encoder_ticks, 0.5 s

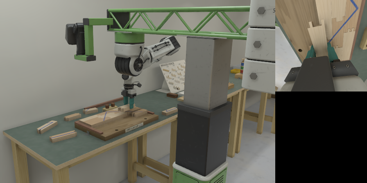R joints 88 102 -124 123 81 -55 -59, 652 -304 100, 1 0 -100, 100 4 1, 41. Torso joints 500. Base. Camera -613 916 677, 67 -69 -26, -72 -70 1
3053,3207,637,3444,2972,1426,1377,41,500,0,0,2048

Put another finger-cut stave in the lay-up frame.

3080,3180,594,3536,2857,1417,1493,31,500,0,0,2048
